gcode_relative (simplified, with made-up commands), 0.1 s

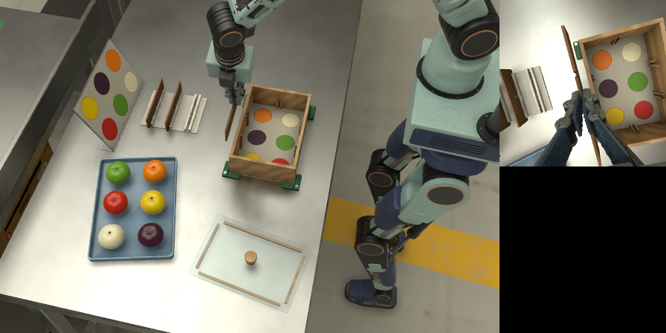R 501 129 136, 1 -20 -98, -100 -6 0, 3. Base. Camera 234 971 1174, 15 -53 -84, -96 -27 0

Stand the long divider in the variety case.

G91 G1 X-21.2 Y2.9 Z-2.8 A-0.2 B0.0 C-0.3 S0.0
